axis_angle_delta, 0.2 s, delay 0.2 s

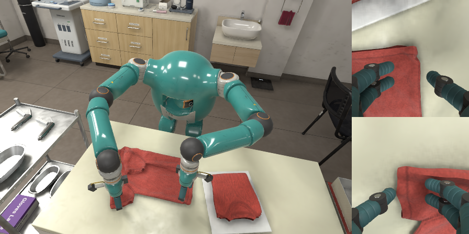R 674 -107 788, -1 0 -100, -84 -54 1, 39, tips 0 -29 145, 12 28 147, -12 28 147. L 602 133 835, 0 -1 -100, 99 -11 0, 43, tips 0 31 145, 12 -30 147, -12 -30 147. Base. Camera 1024 155 1545, -75 -14 -64, -22 97 5

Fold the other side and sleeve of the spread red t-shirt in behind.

right position: 0.0 0.0 -1.0; gripper: 3.9; thumb: 0.0 0.0 0.0; index: 0.0 0.0 0.0; middle: 0.0 0.0 0.0
left position: 0.0 0.0 0.0; gripper: 4.3; thumb: 0.0 0.0 0.0; index: 0.0 0.0 0.0; middle: 0.0 0.0 0.0
base: 0.0 0.0 0.0
